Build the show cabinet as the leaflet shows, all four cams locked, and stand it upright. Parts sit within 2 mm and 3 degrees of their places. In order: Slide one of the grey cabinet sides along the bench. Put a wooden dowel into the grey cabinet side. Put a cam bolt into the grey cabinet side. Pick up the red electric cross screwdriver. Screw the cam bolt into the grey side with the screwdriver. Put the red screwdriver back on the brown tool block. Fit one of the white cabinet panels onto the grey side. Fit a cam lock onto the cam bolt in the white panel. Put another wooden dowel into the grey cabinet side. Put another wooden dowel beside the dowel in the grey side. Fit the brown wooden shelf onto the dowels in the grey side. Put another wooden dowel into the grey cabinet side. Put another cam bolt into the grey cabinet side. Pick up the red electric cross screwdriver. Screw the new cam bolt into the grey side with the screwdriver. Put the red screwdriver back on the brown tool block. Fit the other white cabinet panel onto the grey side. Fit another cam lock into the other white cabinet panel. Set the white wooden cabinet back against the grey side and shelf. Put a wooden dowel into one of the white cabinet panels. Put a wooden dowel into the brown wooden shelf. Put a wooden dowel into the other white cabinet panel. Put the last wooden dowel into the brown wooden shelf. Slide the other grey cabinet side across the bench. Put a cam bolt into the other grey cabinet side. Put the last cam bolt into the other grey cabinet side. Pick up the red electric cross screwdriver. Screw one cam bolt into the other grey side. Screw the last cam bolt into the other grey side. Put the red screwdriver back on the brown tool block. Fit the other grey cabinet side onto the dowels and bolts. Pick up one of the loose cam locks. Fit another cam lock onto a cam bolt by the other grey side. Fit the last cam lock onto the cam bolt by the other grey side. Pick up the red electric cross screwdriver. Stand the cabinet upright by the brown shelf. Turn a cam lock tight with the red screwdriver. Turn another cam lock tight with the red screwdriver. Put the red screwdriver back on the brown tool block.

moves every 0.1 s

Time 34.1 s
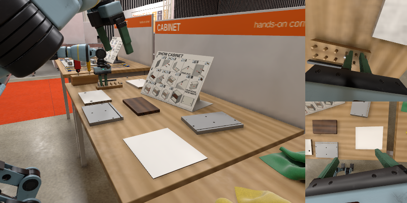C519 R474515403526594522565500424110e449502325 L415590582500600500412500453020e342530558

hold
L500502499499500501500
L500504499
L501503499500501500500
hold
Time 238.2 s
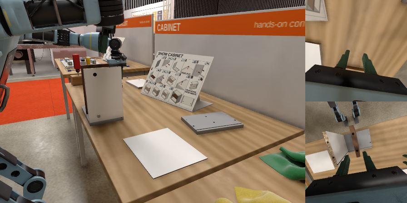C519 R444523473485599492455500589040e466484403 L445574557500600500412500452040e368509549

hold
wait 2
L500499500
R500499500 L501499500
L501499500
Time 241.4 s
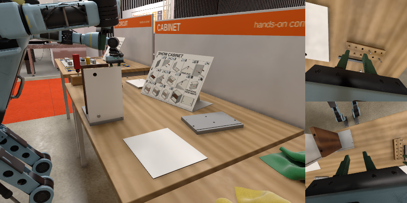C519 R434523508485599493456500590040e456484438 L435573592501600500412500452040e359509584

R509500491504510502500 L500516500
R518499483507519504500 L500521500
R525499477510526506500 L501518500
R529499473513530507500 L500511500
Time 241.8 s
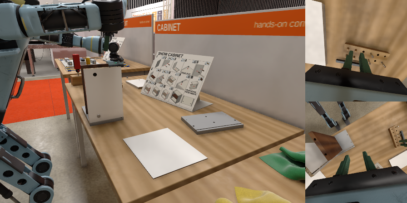C519 R443523501478597511486486598040e463488424 L435582592500600500412500452020e359512583

R531498472513531507500e515513435
R532497472513532508500e509511435 L500500500
R532497472513532508500
R533498472513532507500
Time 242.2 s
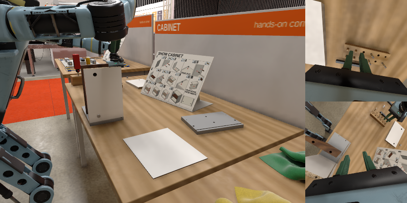C519 R455522490479591537528470591040e468493396 L435582592501600500412500452020e359513583

R533498471513531507500
R534497471513531508500
R534497471513532508500
R535497471512532507500e482505450
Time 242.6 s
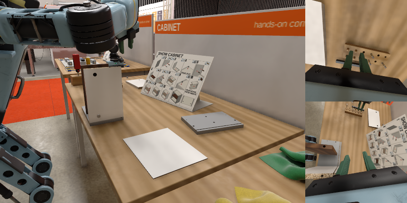C519 R470520478493579560570461560040e464499372 L435582592501600500412500452020e359513583

R535497470512531507500e480502454
R536497469513531507500e478502457
R536498469513532507500
R536497468513532507500
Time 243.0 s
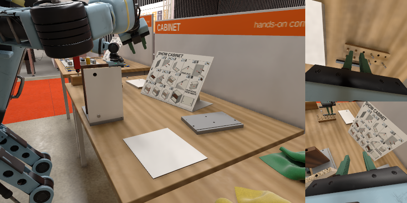C519 R488519463520566573593463507040e455500353 L435582592501600500412500452020e359513583

R536498468513532508500
R536497467513532507500
R537497466513532507500
R537498465513532507500
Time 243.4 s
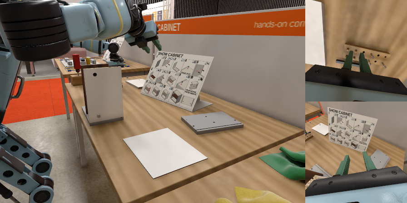C519 R504518449547555568588477457040e447500343 L435582592501600500412500452020e359513583

R536498465513532507500
R534498465513531507500
R532498467512529507500
R524499475509522505500
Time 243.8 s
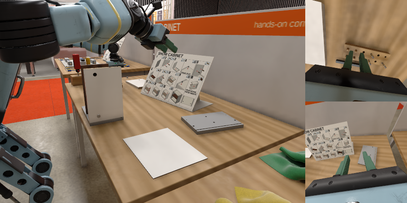C519 R518517435569551552562496422040e444501339 L435582592501600500412500452020e359513583

R515499485506515503500
R507500493
hold
hold
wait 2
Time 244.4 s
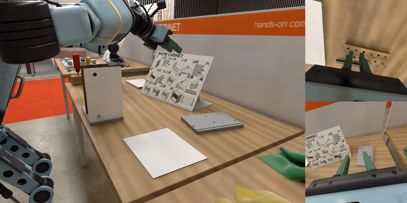C519 R521517432572550548555500417040e444501339 L435582592501600500412500452020e359513583

L500510500
R500500500 L499519501
L499522500500501501500
R500500500500501500500 L500517501
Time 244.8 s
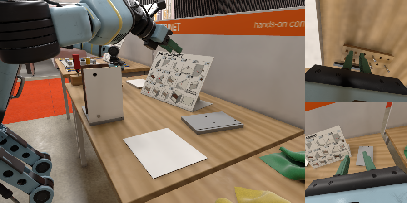C519 R521517432572550548555500417040e444501339 L435588592500600500412500453020e360516582

L500510500500500500500
hold
hold
hold
L501501500
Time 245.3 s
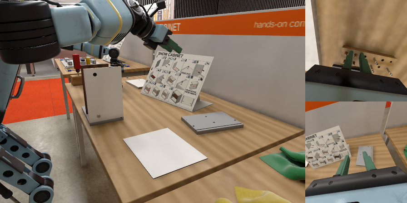C519 R521517432573550547554500416040e444501339 L435590592500600500412500453020e361517581

L501502499
L500502499
L500501500
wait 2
L500500500500500500480
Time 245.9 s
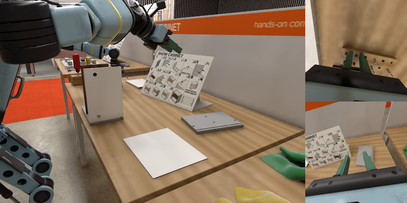C519 R521517432573550547554500416040e444501339 L435591592500600500412500453020e361517581

hold
hold
hold
hold
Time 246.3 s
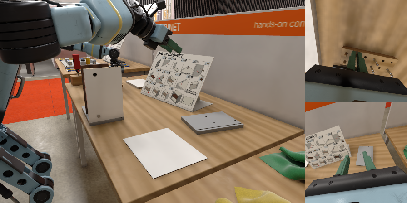C519 R521517432573550547554500416040e444501339 L435591592500600500412500453006e361517581

hold
L500495500
L500490500
L500481499
L499475495500499500500
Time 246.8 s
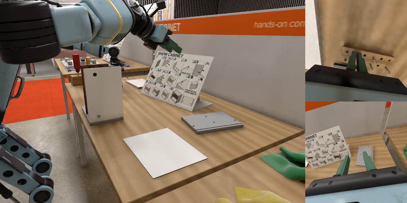C519 R521517432573550547554500416040e444501339 L435587592500600500412500453006e360516582

L499475483500496500500e495487506
Re500496499 L499481470500493500500e496489504
L499486457500490500500
L499489448500488500500
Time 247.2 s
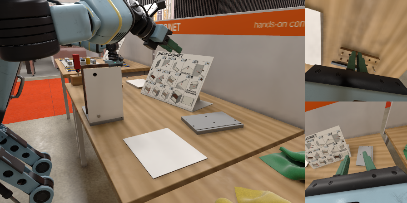C519 R521517432573550547554500416040e444500339 L435579583501600500416501446006e358511584

L498493444499487501500
L499494444499487501500
L499497444499486500500e513502493
L498499444500486500500
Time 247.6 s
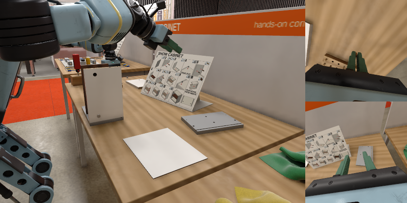C519 R521517432573550547554500416040e444500339 L435575559500600500428500431006e362512582

L498501444500487500500
L499503444499487500500
L499505444499486500500
L498507444500486500500e524509480
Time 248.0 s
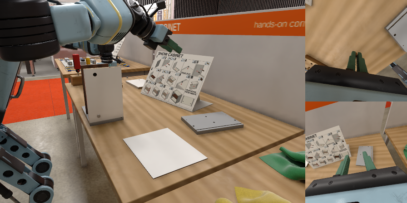C519 R521517432573550547554500416040e444500339 L435576535500600500443500418006e371516575

L499509444500487500500e526509477
L499511445499487500500
L498512447499488500500
L499511452500489500500
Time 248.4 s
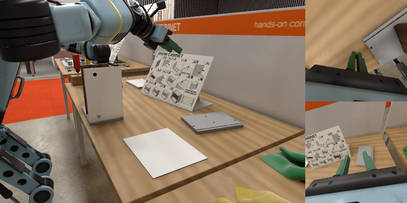C519 R521517432573550547554500416040e444500339 L434581508500600500462500407006e381521565

R500500500 L499508464500491500500
L499505477500494500500
L500503490
hold
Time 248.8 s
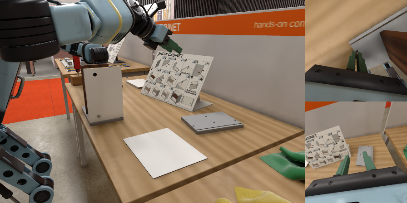C519 R521517432573550547554500416040e444500339 L434583497500600500471500404006e386525558

hold
hold
hold
L499504499
L498508498
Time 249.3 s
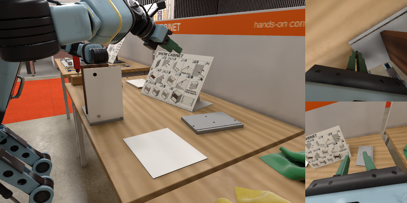C519 R521517432573550547554500416040e444500339 L434584497500600500471500404006e386525558

L498510498
L498509498
L499505499500500499500
hold
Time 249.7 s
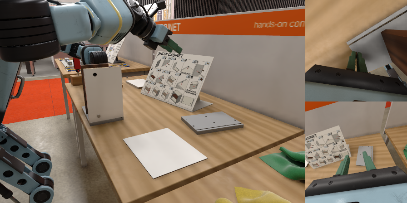C519 R521517432573550547554500416040e444500339 L433587496501600500471500404006e385527557

L500500500
hold
L500501500
L500504500499500501500
L499508500
L499510500
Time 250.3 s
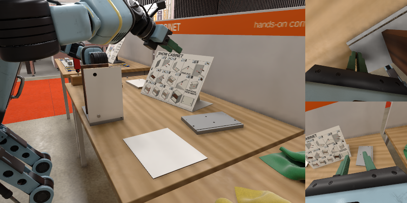C519 R521517432573550547554500416040e444500339 L433589496500600499471499404006e385528557

L500511500
L500510500
hold
hold
L499504500
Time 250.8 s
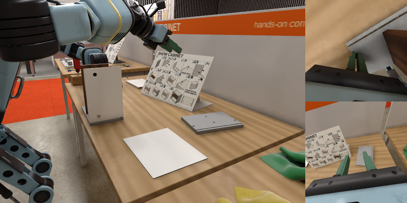C519 R520517432573550547554500416040e444500339 L433590496500600499471499404006e385529556

L499502500
L500501500
hold
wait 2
L500501500500500500514
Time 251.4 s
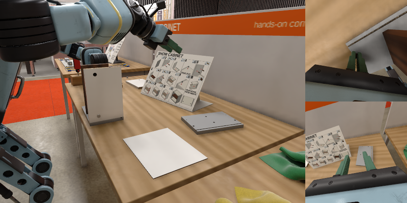C519 R521517432573550547554500416040e444500339 L433590496500600499471499404006e385529557

L500501500500500500508
hold
hold
L499499500
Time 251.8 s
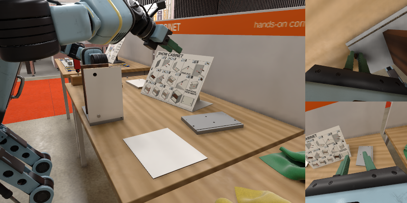C519 R521517432573550547554500416040e444500339 L433590496500600499471499404014e385529557

L498493501e501493503
L497488501
L497490501
hold
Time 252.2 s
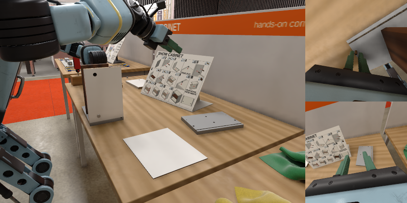C519 R521517432573550547554500416040e444500339 L432587496500600499471499404014e385527558

hold
hold
L500500500500500500486
hold
hold
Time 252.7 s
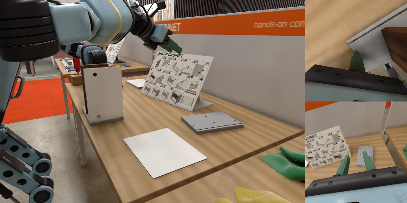C519 R521517432573550547554500416040e444500339 L432587496500600499471499404000e385527558

hold
L500505500
L500514500
L500516500
